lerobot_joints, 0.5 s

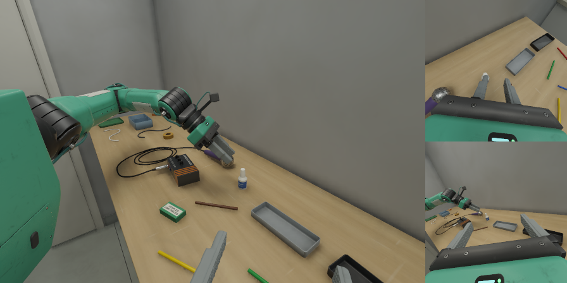R joints 34 35 -29 129 -102 44 -9, 505 -30 214, 32 94 -7, 94 -33 -6, 110. L joints -44 84 47 140 -116 57 38, 478 363 130, 69 -18 -70, -25 -97 0, 36. Torso joints 589. Camera 450 -177 419, -3 91 -41, 100 1 -4
{"right_j1.pos": 34.2, "right_j2.pos": 35.0, "right_j3.pos": -29.1, "right_j4.pos": 129.2, "right_j5.pos": -101.6, "right_j6.pos": 44.4, "right_j7.pos": -9.0, "right_grip.pos": 100, "left_j1.pos": -43.6, "left_j2.pos": 83.8, "left_j3.pos": 47.4, "left_j4.pos": 140.1, "left_j5.pos": -116.1, "left_j6.pos": 57.2, "left_j7.pos": 37.6, "left_grip.pos": 33, "t1.pos": 589.4}

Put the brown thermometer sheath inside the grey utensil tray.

{"right_j1.pos": 34.1, "right_j2.pos": 35.0, "right_j3.pos": -29.1, "right_j4.pos": 129.3, "right_j5.pos": -101.6, "right_j6.pos": 44.3, "right_j7.pos": -9.1, "right_grip.pos": 100, "left_j1.pos": -47.8, "left_j2.pos": 104.1, "left_j3.pos": 37.7, "left_j4.pos": 141.2, "left_j5.pos": -116.2, "left_j6.pos": 58.5, "left_j7.pos": 55.9, "left_grip.pos": 29, "t1.pos": 590.3}
